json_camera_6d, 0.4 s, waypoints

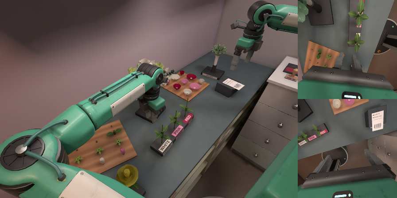R 419 -161 706, 3 76 65, 80 -40 43, 110. L 11 78 651, 4 75 65, 66 47 -58, 27. Base. Camera 687, -3 -76 -65
{"right": {"position": [0.419, -0.161, 0.706], "rotation": [-0.593, -0.512, 0.622, 0.805, -0.405, 0.434], "gripper": 0.110}, "left": {"position": [0.011, 0.078, 0.651], "rotation": [0.748, -0.456, 0.482, 0.662, 0.471, -0.583], "gripper": 0.027}, "base": [0.000, 0.000, 0.000]}

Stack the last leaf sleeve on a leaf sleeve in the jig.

{"right": {"position": [0.419, -0.162, 0.706], "rotation": [-0.593, -0.512, 0.622, 0.805, -0.406, 0.433], "gripper": 0.110}, "left": {"position": [-0.132, 0.111, 0.730], "rotation": [0.852, -0.367, 0.373, 0.521, 0.544, -0.657], "gripper": 0.027}, "base": [0.000, 0.000, 0.000]}
